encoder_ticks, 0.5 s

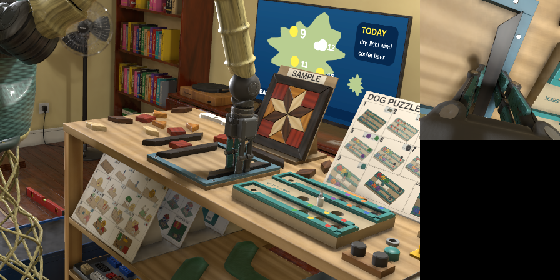R joints 143 32 -23 116 -26 -18 -6, 536 -563 941, 0 0 -100, -14 -99 0, 29. Torso joints 745. Base. Camera -739 -1576 1486, 72 64 -28, 68 -73 7
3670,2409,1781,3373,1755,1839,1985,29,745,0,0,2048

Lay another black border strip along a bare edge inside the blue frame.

3673,2402,1779,3375,1756,1835,1987,40,746,0,0,2048
